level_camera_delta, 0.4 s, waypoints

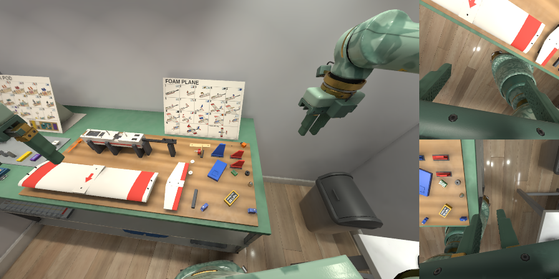R 284 271 297, 0 100 0, 99 0 10, 24. L -378 235 165, 0 100 0, 99 0 14, 110. Base. Head -8 46. Camera 565, 0 72 69, 100 0 0

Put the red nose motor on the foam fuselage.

R362574562500511501500 L499500500500500500500
